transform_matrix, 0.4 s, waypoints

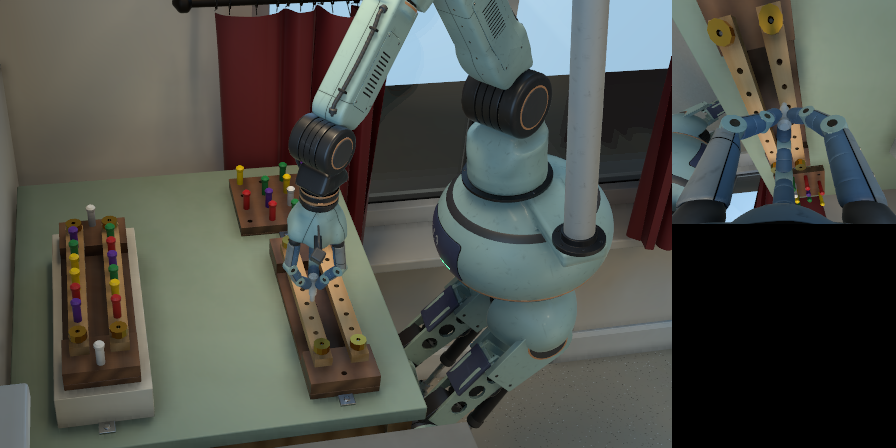R 353 232 115, 1 -1 -100, 75 -66 1, 7, tips 0 -11 146, 11 6 146, -9 5 146. Base. Camera 659 1476 1155, -21 -78 -59, -97 22 5
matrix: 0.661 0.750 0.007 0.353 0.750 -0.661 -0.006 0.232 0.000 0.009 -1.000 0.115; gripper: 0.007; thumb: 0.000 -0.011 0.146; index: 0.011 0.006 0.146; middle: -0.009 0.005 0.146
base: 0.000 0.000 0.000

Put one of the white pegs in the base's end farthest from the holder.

matrix: 0.521 0.854 0.008 0.330 0.854 -0.521 0.002 0.356 0.006 0.005 -1.000 0.113; gripper: 0.000; thumb: 0.000 0.001 0.140; index: -0.004 -0.003 0.137; middle: 0.006 -0.004 0.137
